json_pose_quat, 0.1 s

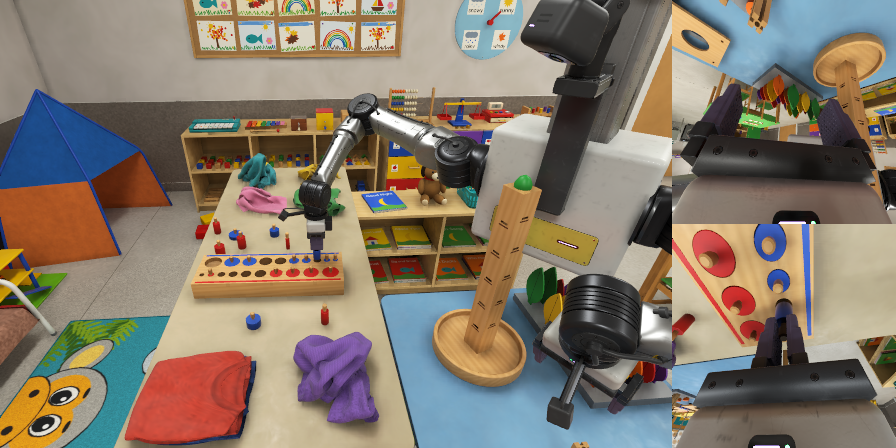R 237 -550 117, 0 0 -100, -70 -71 0, 11. L 381 162 287, -40 7 -91, -18 -98 0, 94. Base. Camera 885 141 754, -63 -59 -51, -69 73 0
{"right": {"position": [0.237, -0.550, 0.117], "rotation": [0.001, -0.925, 0.381, 0.001], "gripper": 0.011}, "left": {"position": [0.381, 0.162, 0.287], "rotation": [0.017, -0.975, 0.087, 0.206], "gripper": 0.094}, "base": [0.000, 0.000, 0.000]}

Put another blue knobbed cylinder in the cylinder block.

{"right": {"position": [0.237, -0.551, 0.116], "rotation": [0.001, -0.925, 0.381, 0.000], "gripper": 0.000}}
